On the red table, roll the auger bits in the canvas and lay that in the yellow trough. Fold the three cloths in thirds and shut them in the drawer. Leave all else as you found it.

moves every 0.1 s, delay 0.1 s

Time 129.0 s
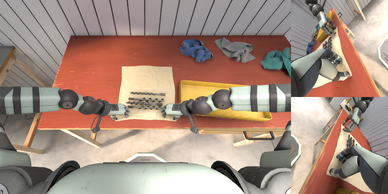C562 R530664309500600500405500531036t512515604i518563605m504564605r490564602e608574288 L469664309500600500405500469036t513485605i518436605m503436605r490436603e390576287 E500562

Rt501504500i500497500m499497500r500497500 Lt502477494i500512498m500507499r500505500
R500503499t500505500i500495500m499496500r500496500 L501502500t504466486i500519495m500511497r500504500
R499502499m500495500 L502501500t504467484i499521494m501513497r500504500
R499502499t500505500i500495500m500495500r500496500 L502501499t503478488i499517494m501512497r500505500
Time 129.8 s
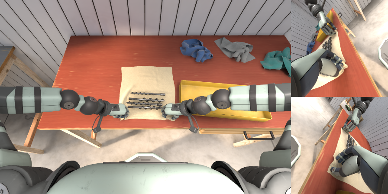C562 R529664309500600500405500531022t512521605i518557606m503555605r490556602e607574289 L470665309500600500405500469000t515457598i517449604m503452603r490449603e391577287 E500562

R499503500t501505500i500493500m500495500r500496500 L501503500t503481489i499520492m500507498r500504499
Rt501505500i500493499m500495500r500496500 L501503500t503481488m500508497
R500503499t500505500i500492499m500495500r500496500 L501503499t503480487i498522491m500508497r500503500
R500503499t500505500i500493499m500495500r500496500 L501503498m501508497r500503500
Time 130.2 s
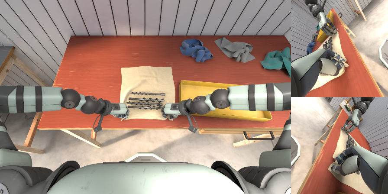C562 R528664309500600500405500532012t513525605i518551606m503549605r490551602e607574289 L471665310501600500405501469000t515457598i522451604m503454603r490453602e391577288 E500562

R499503499t500506500i500494500m500495500r500496500 Lt502479486
R499502500t500506500i500495500m500495500r500496500 L501503499t503478486i495520491r500502500
R499502500t501507500i500495500m500495500r500496500 Li496521490m500508496
Rt501507500i500494499m500495500r500496500 L500502500r500501500
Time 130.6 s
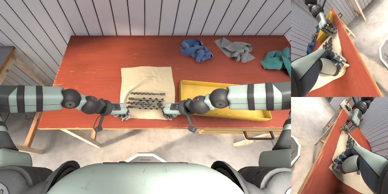C562 R528664309500600500405500531001t512530605i518544606m503543605r490546602e606574290 L472665310501600500405501469000t514457599i520451605m504455603r490455602e392577289 E500562

Rt500507500i500494499m500495500r500496500 Lt504477485r500501500
Rt501511496i499494497m500497498r500494500 Li498523489r500501500
Rt503528487i498484493m501491495r500494500 Lr500501500
Rt506541476i497477488m502487492 Lm501509496
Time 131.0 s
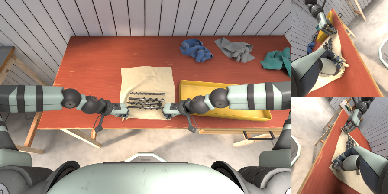C562 R528664309500600500405500531000t512532606i518542605m503542606r489540602e606574290 L472664310501600500405501469000t513456599i518450605m503455603r490456602e392577289 E500562

Rt507543472i497475486m502485492 Li498524488r500501500
hold
hold
R501500500 L499501499
R501497500 L499498500
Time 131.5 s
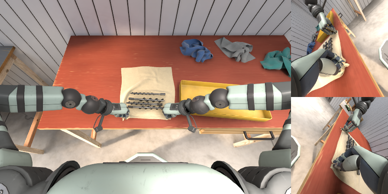C562 R528664309500600500405500531000t511533605i518540605m503541606r490538602e606574290 L472664310500600500405500469000t513456599i519449606m504455604r490457602e392577288 E500562

R500493501 L500494500
R500490501m502485491 L500490500
R500489500501499500500 L500488500
R500490500 L500489500
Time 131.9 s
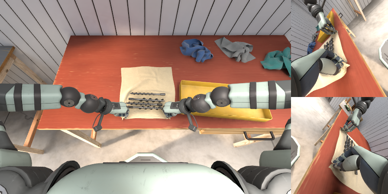C562 R528660310500600500405500531000t511533605i518540605m503541606r490538602e607571289 L472661310500600500405500469000t513456599i519449606m504455604r490457602e391574287 E500562

R500492501 L500492500
R500495501 L500495500500500501500
R500497500 L500497500
Lm500510495
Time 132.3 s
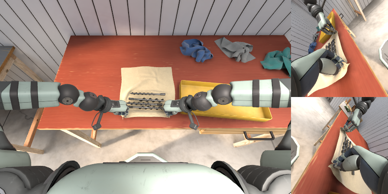C562 R528658310500600500405500531000t511534605i518540605m503541606r490538602e607570289 L472659310499600500405499469000t513456599i519449606m504455604r490457602e391573288 E500562

hold
Li497525488
hold
hold
Lt504477484r500501500
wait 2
R501497501497500500500 L500498501498500500500
R500495504495500500500 L500495504495500500500
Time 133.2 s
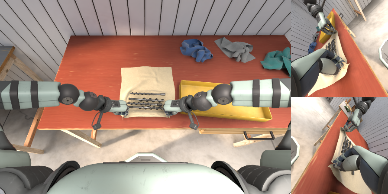C562 R528658310500600500405500531000t511534605i518540605m503542606r490538602e607570289 L472659310499600500405499469000t514456599i519449606m504455604r490458602e391572288 E500562

R500493509492500500500 L500493508493500500500
R500492511490500500500 L500492511491500500500
R500491512489501500500 L500491512490500499500
R500492511489501499500 L500492512489500499500
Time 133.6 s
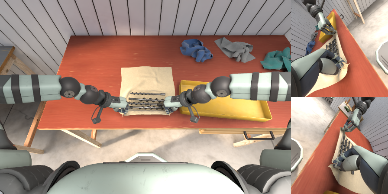C562 R528655314500599488405504531000t511534605i518540605m503542606r490538602e604566292 L472656314500599488405496470000t513456599i519449606m504455604r490458602e394569291 E500562

R500493512489500500500 L500493512489500500500
R500494513489500500500 L500494513488500500500
R500496513489500500500 L500495513488500500500
R500497513488500500500 L500496513489500500500
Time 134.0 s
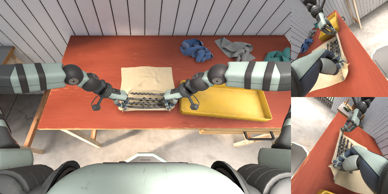C562 R528653319500596472405509530000t511534605i518540605m503542606r490538602e599565296 L472653319500596472405492471000t513456599i519449606m504455604r490458602e399567295 E500562

R500497513488500500500 L500497514489500500500
R500498513489500500500 L500498514489500501500
R500499513489500500500 L500499513489500501500
R500499514489500500500 L500499513488500500500
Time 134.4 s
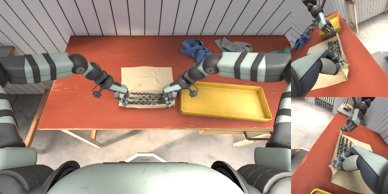C562 R528652324500590456405513528000t511534605i518540605m503542606r490538602e592565301 L472652324500590457405487472000t513455599i519449606m504455604r490458602e407567301 E500562

R500499514489500500500 L500500513488500500500
R500500514488500500500 L500500514489500500500
R500501513488500500500 L500501514489500500500
R500502513489500499500 L500501514489500500500m500510495
